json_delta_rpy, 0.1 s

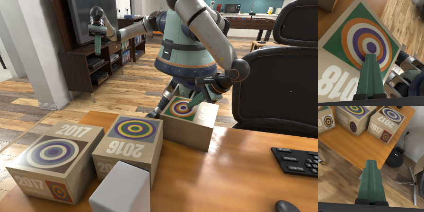R 491 -69 1000, 32 69 -65, 95 -28 17, 0. L 278 355 856, 12 -60 -79, -22 -79 57, 0. Camera 710 755 1203, -49 -70 -52, -83 56 2

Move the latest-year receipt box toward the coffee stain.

{"left": {"position": {"x": 12.6, "y": -12.4, "z": 0.1}, "rotation": {"roll": -0.2, "pitch": -0.5, "yaw": -1.1}, "grip": 0.01}}
